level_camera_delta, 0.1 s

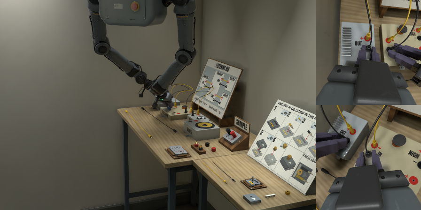R 74 705 2474, 36 70 62, 86 1 -51, 23. L 39 689 2562, 70 70 10, 16 -1 -99, 17. Base. Camera 1580, 0 27 96, 100 0 0

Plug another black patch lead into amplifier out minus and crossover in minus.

R500500500500500500505 L500501499500500500509 B500500500
